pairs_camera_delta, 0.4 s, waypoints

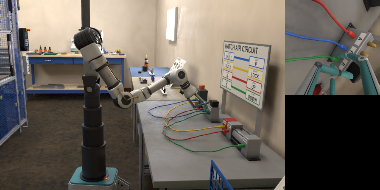R 385 109 1686, 58 78 23, 81 -58 -8, 52, tips 0 53 154, 19 11 199, -19 11 200. Base. Camera 545, 1 -97 -23

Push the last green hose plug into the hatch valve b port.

position x=-70 y=-85 z=+10 grip=-1 thumb thumb_x=+0 thumb_y=+1 thumb_z=+0 index index_x=+1 index_y=+0 index_z=+0 middle middle_x=+0 middle_y=+0 middle_z=+0 | base forward=+0 left=+0 turn_left=+0.0
